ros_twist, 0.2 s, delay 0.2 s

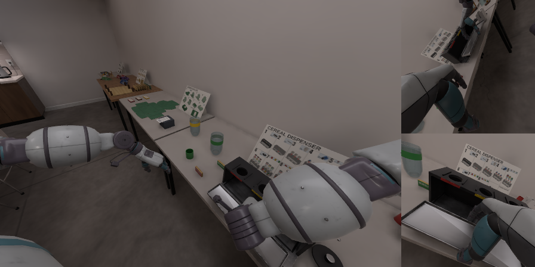R 518 -16 73, 10 15 -98, 86 -51 1, 84, tips 22 5 153, 30 109 154, 6 110 154. L 558 438 110, 21 7 -97, -31 95 1, 59, tips 21 -3 153, 21 -112 154, 9 -54 93. Base. Camera 197 35 683, 76 33 -56, 39 -92 0

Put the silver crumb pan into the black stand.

right_twist: {linear: {x: 0.000, y: 0.000, z: 0.000}, angular: {x: 0.00, y: 0.00, z: 0.00}}
right_gripper: {position: 0.069}
right_thumb: {thumb_x: 0.000, thumb_y: 0.000, thumb_z: 0.000}
right_index: {index_x: 0.000, index_y: 0.000, index_z: 0.000}
right_middle: {middle_x: 0.000, middle_y: 0.000, middle_z: 0.000}
left_twist: {linear: {x: 0.000, y: 0.000, z: 0.000}, angular: {x: 0.00, y: 0.00, z: 0.00}}
left_gripper: {position: 0.059}
left_thumb: {thumb_x: 0.000, thumb_y: 0.000, thumb_z: 0.000}
left_index: {index_x: 0.000, index_y: 0.000, index_z: 0.000}
left_middle: {middle_x: 0.000, middle_y: 0.000, middle_z: 0.000}
cmd_vel: {linear: {x: 0.000, y: 0.000}, angular: {z: 0.00}}
